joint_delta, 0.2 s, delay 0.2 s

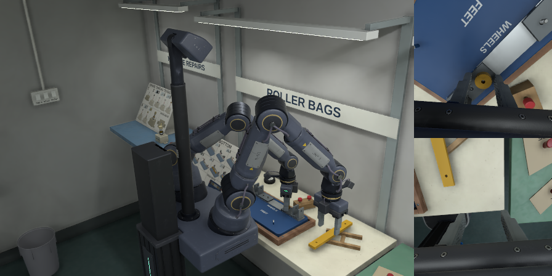R joints 28 6 -10 120 -21 44 -24, 293 -420 182, 0 0 -100, 0 -100 0, 58. L joints -63 72 -37 89 32 44 146, 411 -103 67, 0 0 -100, 79 62 -1, 37. Torso joints 589. Base. Camera -690 -1156 1030, 51 77 -38, 82 -57 -6

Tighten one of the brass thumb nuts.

R500500500500500499500500 L461531439501585526701479 B500500500
